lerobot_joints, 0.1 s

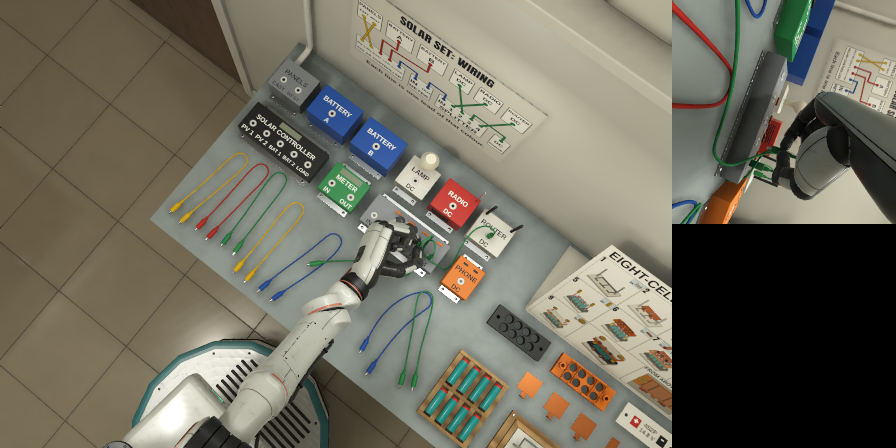R joints -8 23 122 20 -45 -71, 763 25 83, 75 -56 -35, 60 80 0, 0, tips 24 52 155, 26 77 157, 9 64 89, -14 61 80, -31 59 72. Torso joints 431. Base. Camera 496 43 1404, 12 11 -99, 71 -70 1
{"j1.pos": -7.5, "j2.pos": 22.6, "j3.pos": 122.4, "j4.pos": 20.4, "j5.pos": -45.2, "j6.pos": -70.8, "grip.pos": 0, "thumb_x.pos": 24.1, "thumb_y.pos": 52.5, "thumb_z.pos": 155.1, "index_x.pos": 26.1, "index_y.pos": 77.1, "index_z.pos": 157.0, "middle_x.pos": 8.9, "middle_y.pos": 63.6, "middle_z.pos": 88.9, "ring_x.pos": -14.3, "ring_y.pos": 61.1, "ring_z.pos": 79.5, "little_x.pos": -31.2, "little_y.pos": 59.2, "little_z.pos": 72.2, "t1.pos": 430.7, "forward.pos": 0.0, "left.pos": 0.0, "turn_left.pos": 0.0}

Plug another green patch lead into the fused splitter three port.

{"j1.pos": -7.4, "j2.pos": 22.8, "j3.pos": 122.4, "j4.pos": 19.9, "j5.pos": -45.5, "j6.pos": -69.6, "grip.pos": 0, "thumb_x.pos": 24.3, "thumb_y.pos": 57.7, "thumb_z.pos": 153.0, "index_x.pos": 27.1, "index_y.pos": 71.1, "index_z.pos": 153.9, "middle_x.pos": 8.8, "middle_y.pos": 63.6, "middle_z.pos": 89.2, "ring_x.pos": -14.7, "ring_y.pos": 61.3, "ring_z.pos": 79.4, "little_x.pos": -30.4, "little_y.pos": 59.0, "little_z.pos": 72.8, "t1.pos": 430.6, "forward.pos": 0.0, "left.pos": 0.1, "turn_left.pos": 0.0}
